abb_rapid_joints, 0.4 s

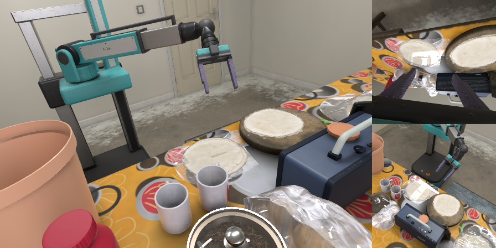R joints -48 95 156 -42 -78 -110, 681 435 936, 66 -24 -71, 34 94 0, 99. Torso joints 552. Camera 1330 -21 1246, -79 35 -50, 47 87 -12
MoveAbsJ [-47.7,94.7,156.1,-41.5,-77.8,-109.6], vmax, fine, tool0;
g_MoveTo 99.0;
Set_torso [551.5];

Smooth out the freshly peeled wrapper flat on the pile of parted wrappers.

Stop;
